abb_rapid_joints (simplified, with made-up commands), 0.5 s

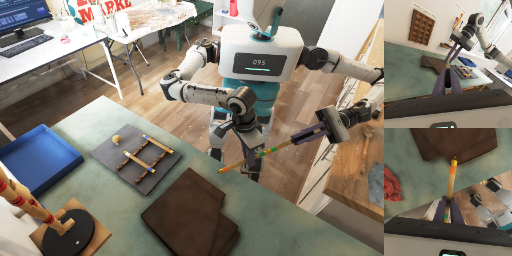R joints 90 17 -70 76 91 -96 122, 530 -21 1004, 4 25 -97, -89 -43 -15, 13. L joints 19 80 -26 128 -41 23 -29, 445 137 1045, 46 -87 -18, -68 -48 55, 14. Torso joints 326. Base. Camera 971 -147 1612, -68 -11 -73, -15 99 -1
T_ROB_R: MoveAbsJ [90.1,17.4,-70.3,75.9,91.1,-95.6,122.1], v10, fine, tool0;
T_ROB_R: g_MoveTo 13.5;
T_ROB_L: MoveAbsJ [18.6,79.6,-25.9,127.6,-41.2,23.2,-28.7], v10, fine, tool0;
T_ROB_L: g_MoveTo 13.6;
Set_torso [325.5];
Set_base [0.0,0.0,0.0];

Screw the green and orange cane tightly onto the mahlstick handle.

T_ROB_R: MoveAbsJ [92.2,10.7,-71.6,62.8,93.9,-102.5,117.1], v150, fine, tool0;
T_ROB_R: g_MoveTo 8.5;
T_ROB_L: MoveAbsJ [8.8,71.7,-11.7,127.2,-56.0,30.4,-80.2], v150, fine, tool0;
T_ROB_L: g_MoveTo 0.0;
